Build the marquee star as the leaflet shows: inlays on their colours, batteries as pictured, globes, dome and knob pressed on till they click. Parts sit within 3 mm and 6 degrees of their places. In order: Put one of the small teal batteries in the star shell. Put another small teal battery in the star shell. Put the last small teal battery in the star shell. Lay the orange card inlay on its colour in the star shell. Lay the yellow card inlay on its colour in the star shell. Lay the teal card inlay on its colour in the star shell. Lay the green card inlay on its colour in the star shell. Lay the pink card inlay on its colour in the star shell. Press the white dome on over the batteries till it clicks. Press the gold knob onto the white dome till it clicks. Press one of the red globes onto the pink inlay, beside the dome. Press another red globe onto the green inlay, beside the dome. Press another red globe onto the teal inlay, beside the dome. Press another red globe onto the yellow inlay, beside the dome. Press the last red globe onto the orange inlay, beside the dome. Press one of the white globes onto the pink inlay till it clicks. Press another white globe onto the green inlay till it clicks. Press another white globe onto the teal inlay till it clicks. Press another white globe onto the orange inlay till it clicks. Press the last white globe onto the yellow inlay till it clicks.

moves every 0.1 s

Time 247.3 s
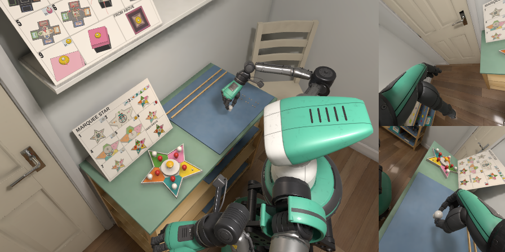C551 R541762487500600501420501441010t515529624i516561625m507545563r490542556l478542551e641714484 L485684299500600500600500497096t515512623i521394624m504394625r487393622l472396602e539701256

R469499467500497501500
R470500466500498501500
R470500465500498501500
R471500464500497501500
R472500464500497501500
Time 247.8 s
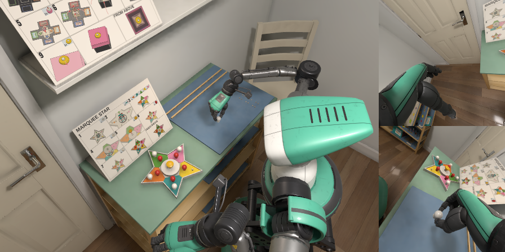C551 R526762471499600501422500437010t515529624i516561625m507545563r490542556l478542551e626713493 L485684299500600500600500497096t515512623i521394624m504394625r487393622l472396602e539701256

R473500463500497501500
R473499462500497501500
R475499461500497501500
R476500460500497501500
R476500459500497500500
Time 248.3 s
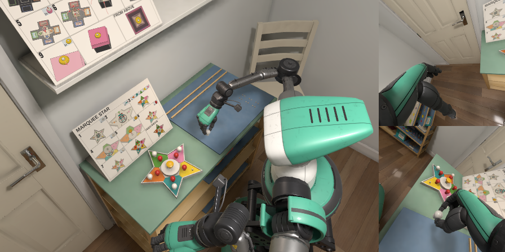C551 R512762450499600501426500433010t515529624i516561625m507545563r490542556l478542551e605716501 L485684299500600500600500497096t515512623i521394624m504394625r487393622l472396602e539701256

R477499459500498500500
R478499458500498501500e453505501
R479500457500497501500e451503497
R480500456500497501500e451502494
R481501457500497501500
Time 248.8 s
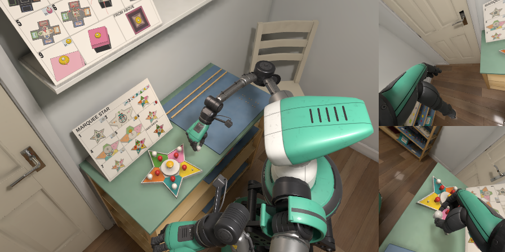C551 R499762425499600502430500429010t515529624i516561625m507545563r490542556l478542551e578719501 L485684299500600500600500497096t515512623i521394624m504394625r487393622l472396602e539701256

R483504460500498501500
R487508465500498501500
R491511476
R495511486499499500500
R498507494
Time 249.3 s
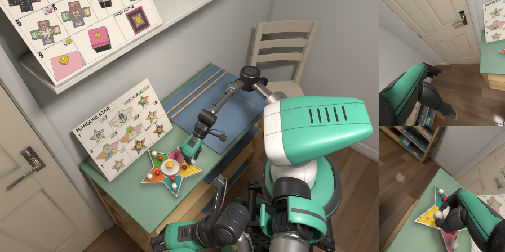C551 R493766411499600502432500427010t515529624i516561625m507545563r490542556l478542551e562722495 L485684299500600500600500497096t515512623i521394624m504394625r487393622l472396602e539701256

R500502498
R501500500500500501500
hold
hold
R500509501
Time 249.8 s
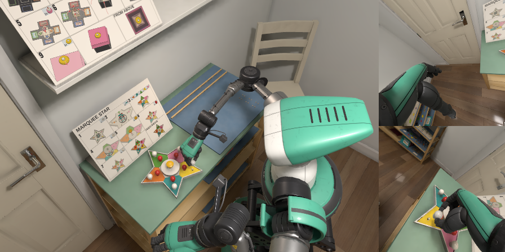C551 R493767411498600501432500427010t515529624i516561625m507545563r490542556l478542551e561722495 L485684299500600500600500497096t515512623i521394624m504394625r487393622l472396602e539701256

R500519501500500501500
R500522501
R500519500
R500515500
R500511500
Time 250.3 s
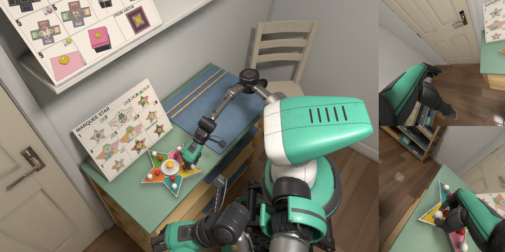C551 R493777411497600501432499427010t515529624i516561625m507545563r490542556l478542551e562726495 L485684299500600500600500497096t515512623i521394624m504394625r487393622l472396602e539701256

R500507500
R500505500
hold
hold
R500502500t502515495i502486495
Rt503525491i504476490m500500501r500500501l500500501
